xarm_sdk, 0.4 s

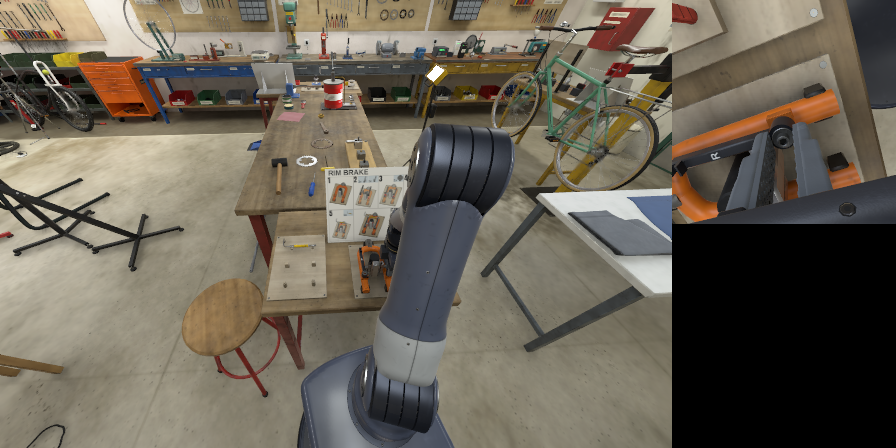R 365 -179 82, 0 0 -100, -95 32 0, 17. Camera 18 127 726, 67 -22 -71, -31 -95 0
arm.set_servo_cartesian([365.2, -178.6, 82.4, 179.9, 0.0, -108.4])
arm.set_gripper_position(133)

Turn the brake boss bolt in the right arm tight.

arm.set_servo_cartesian([365.4, -178.8, 82.8, 179.8, 0.0, -56.7])
